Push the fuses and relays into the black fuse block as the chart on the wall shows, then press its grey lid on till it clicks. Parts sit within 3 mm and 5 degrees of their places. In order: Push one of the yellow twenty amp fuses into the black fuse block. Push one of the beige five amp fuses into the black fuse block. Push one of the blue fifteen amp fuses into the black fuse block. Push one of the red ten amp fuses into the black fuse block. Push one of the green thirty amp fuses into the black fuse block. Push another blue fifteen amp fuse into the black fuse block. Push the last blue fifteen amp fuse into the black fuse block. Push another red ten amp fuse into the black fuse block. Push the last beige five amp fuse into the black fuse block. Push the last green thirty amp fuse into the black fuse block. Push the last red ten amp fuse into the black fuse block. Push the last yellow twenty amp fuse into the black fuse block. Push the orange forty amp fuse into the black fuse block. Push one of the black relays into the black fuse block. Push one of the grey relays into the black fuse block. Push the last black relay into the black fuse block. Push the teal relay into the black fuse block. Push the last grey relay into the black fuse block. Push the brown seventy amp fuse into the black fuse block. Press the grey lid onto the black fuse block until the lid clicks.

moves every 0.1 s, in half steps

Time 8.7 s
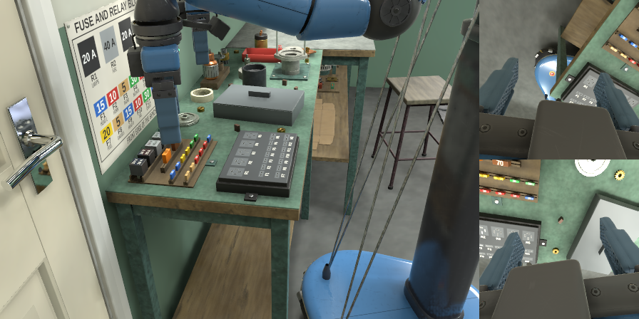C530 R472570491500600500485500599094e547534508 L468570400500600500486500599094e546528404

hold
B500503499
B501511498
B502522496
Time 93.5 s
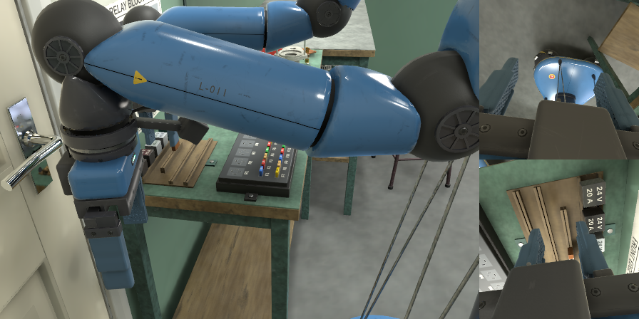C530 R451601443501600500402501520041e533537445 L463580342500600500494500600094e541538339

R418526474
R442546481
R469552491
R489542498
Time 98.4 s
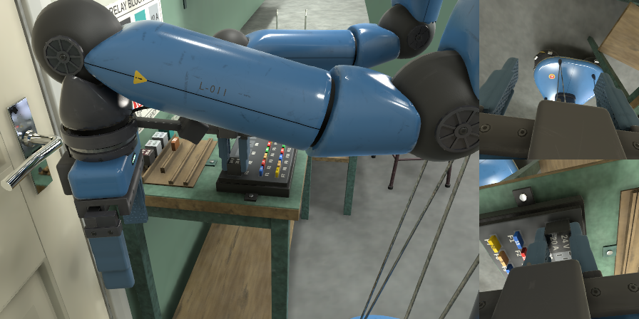C530 R491609430500600500402500520027e570548444 L463580342500600500494500600094e541538339

hold
hold
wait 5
R502498500500500500514
hold
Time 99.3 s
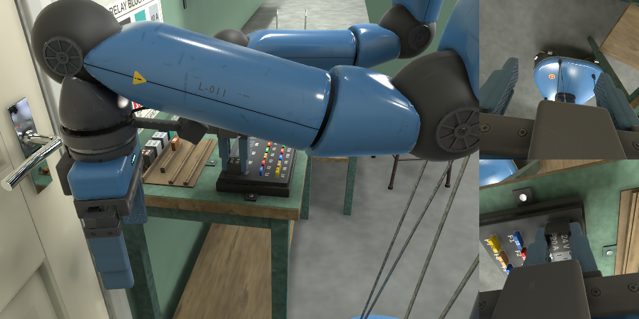C530 R491609430500600500402500520027e570548444 L463580342500600500494500600094e541538339

hold
hold
hold
R500500500
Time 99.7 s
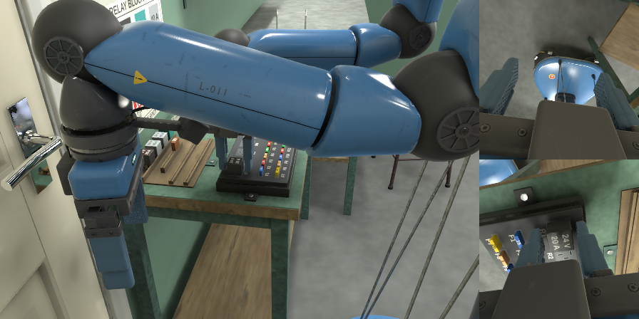C530 R491609430500600500402500520041e570548444 L463580341500600500494500600094e541538339

hold
R498486500
R496464501
R478452511
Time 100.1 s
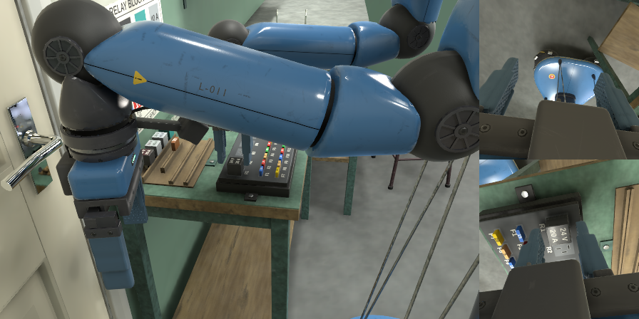C530 R490604431500600500402500520041e570548444 L463580342500600500494500600094e541538339

R453452529
R430464543
R419484550
R415496550
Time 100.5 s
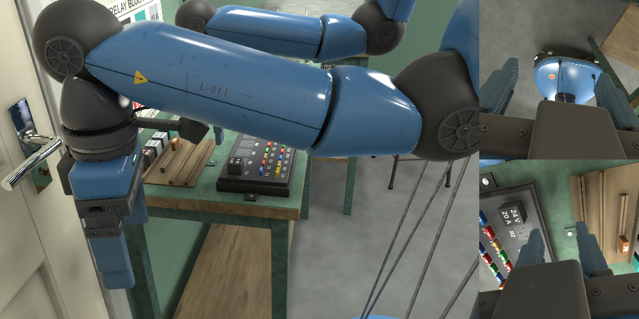C530 R477598439500600500402500520041e557546444 L463580341500600500494500600094e541538339

R416500552
R416498552
R418498552
R419508550
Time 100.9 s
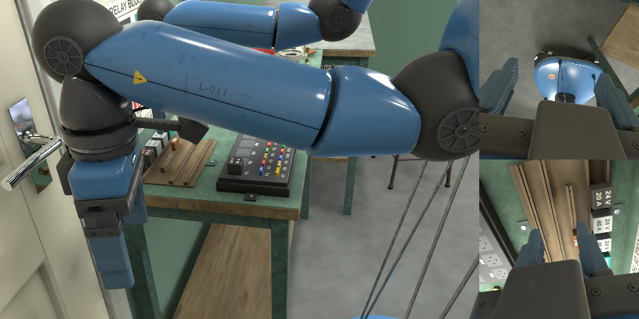C530 R456598452500600500402500520041e538539447 L463580342500600500494500600094e541538339

R423524547
R439540539
R461556526
R480554511
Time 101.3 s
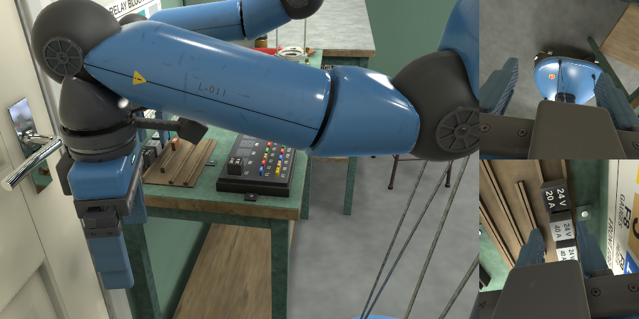C530 R444608459501600500402501521041e522530451 L463580342500600500494500600094e541538339

R494542501
R500524500
R502508500
hold
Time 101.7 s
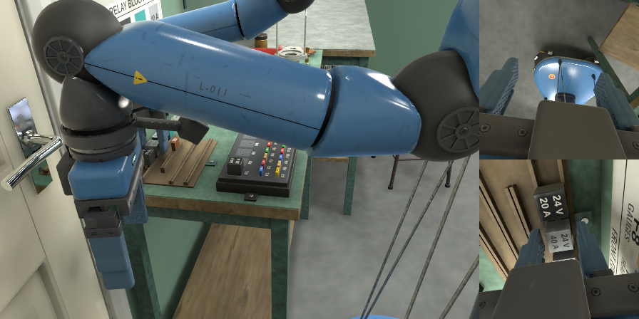C530 R444612460500600500402500521041e519527451 L463580341500600500494500600094e541538339

hold
R500500498500500500460
hold
R500500500
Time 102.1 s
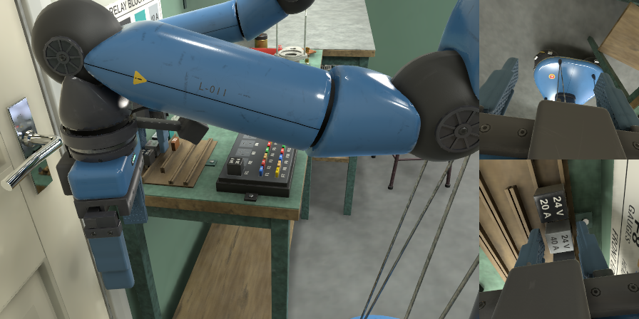C530 R444612459500600500402500521041e519527451 L463580342500600500494500600094e541538339

hold
hold
hold
R500498500
R500486500
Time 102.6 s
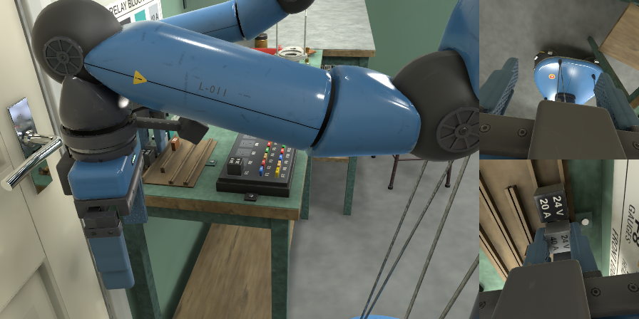C530 R444613459500600500402500521027e519527451 L463580342500600500494500600094e541538339

R500464500
R521454491
R555456479
R580468471
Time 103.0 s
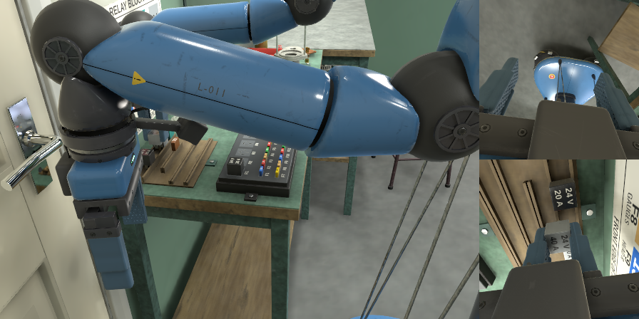C530 R447605458499600500402499521027e529534450 L463580342500600500494500600094e541538339

R593484466
R596496463
R594502464
R594504464
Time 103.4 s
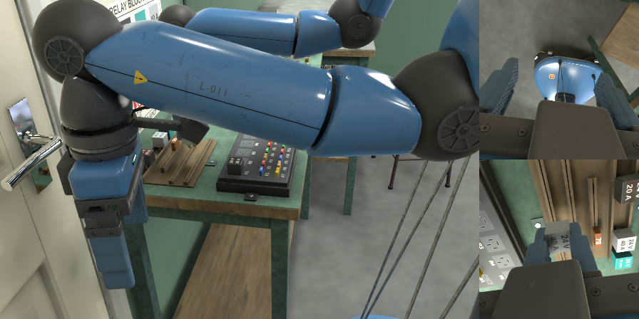C530 R469602450499600500402499520027e550544446 L463580341500600500494500600094e541538339

R594502464
R587504468
R578506472
R559512478
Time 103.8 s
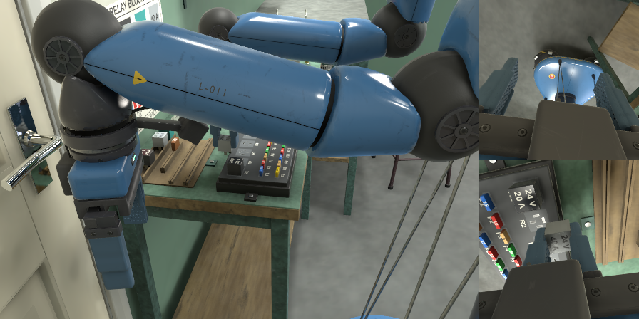C530 R488602443499600500402499521027e568548445 L463580341500600500494500600094e541538339

R536518486
R517514494
hold
hold
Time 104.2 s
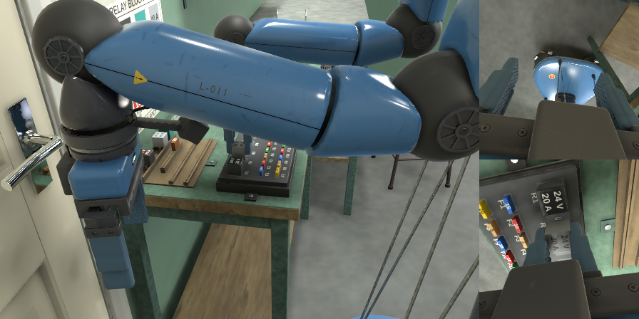C530 R493605441500600500402500521027e573548445 L463580342500600500494500600094e541538339

R500500500
hold
R500506500
R500516498
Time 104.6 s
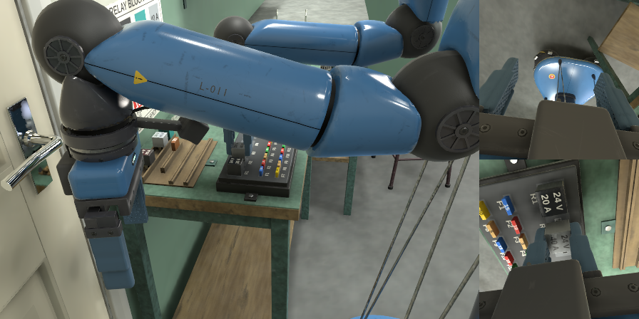C530 R493606441500600500402500521027e573548445 L463580341500600500494500600094e541538339

R500522498
R500528500
hold
R500504502
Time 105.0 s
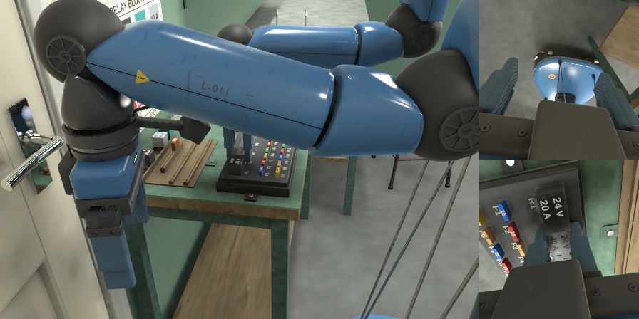C530 R493609440499600500402499521027e573548445 L463580341500600500494500600094e541538339

R500496502
hold
hold
hold
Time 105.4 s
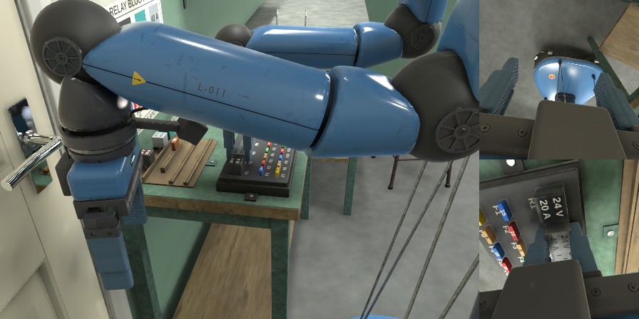C530 R493609440500600500402500520027e573548445 L463580341500600500494500600094e541538339

R502498500
hold
hold
hold
hold
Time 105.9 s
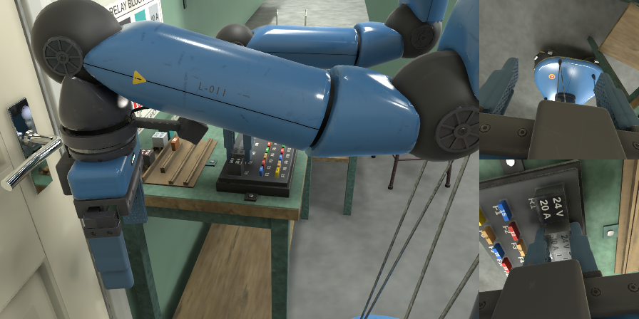C530 R493609440500600500402500520027e573548445 L463580342500600500494500600094e541538339

R502498501500500498514
hold
R502498500500500500500
hold
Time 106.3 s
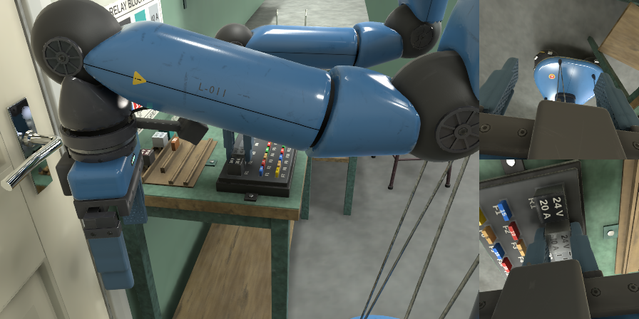C530 R493609440500600500402500520035e573548445 L463580341500600500494500600094e541538339

hold
hold
R498488500
R494464501
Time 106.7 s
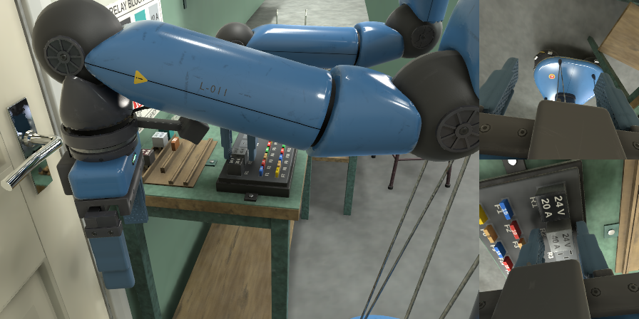C530 R493608440500600500402500520041e573548445 L463580342500600500494500600094e541538339

R474450504
R439454510
R409466517
R395484518
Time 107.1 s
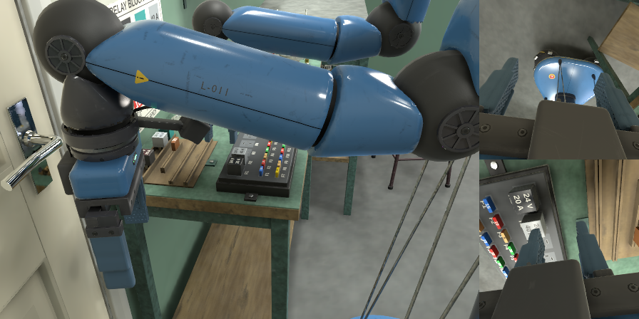C530 R481598443500600500402500520041e561547445 L463580341500600500494500600094e541538339

R391496519
R391498519
R393502519
R397510518
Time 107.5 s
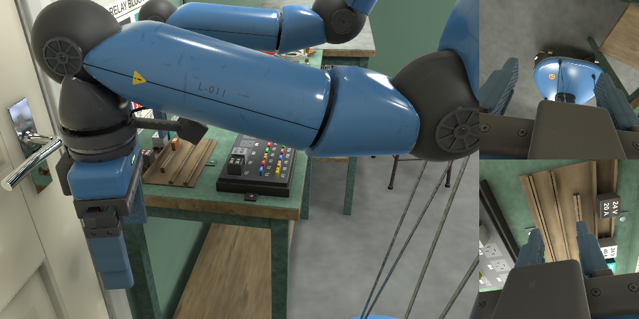C530 R457598447501600500402501520041e537539446 L463580342500600500494500600094e541538339

R411528514
R435552511
R463562507
R486552503
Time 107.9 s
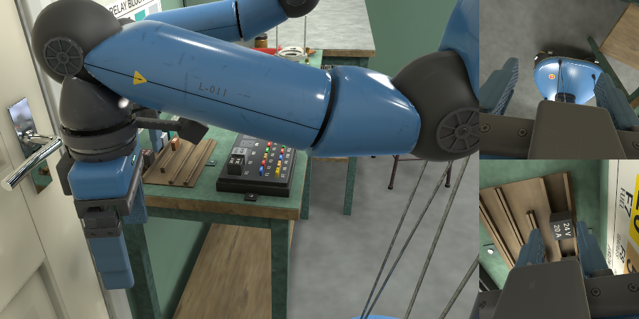C530 R442608449501600500402501520041e519527447 L463580342500600500494500600094e541538339

R498534500
hold
R502502500
hold
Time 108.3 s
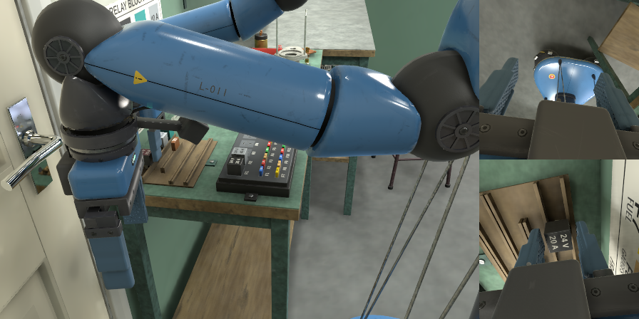C530 R442612450500600500402500521041e517525447 L463580342500600500494500600094e541538339

hold
R500500500500500500460
hold
hold
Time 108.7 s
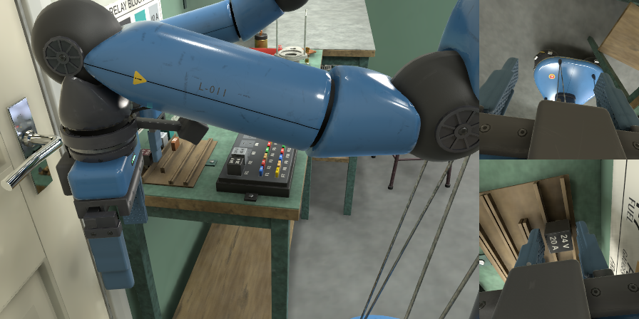C530 R442612449500600500402500520041e517525447 L463580342500600500494500600094e541538339

hold
hold
hold
hold
hold
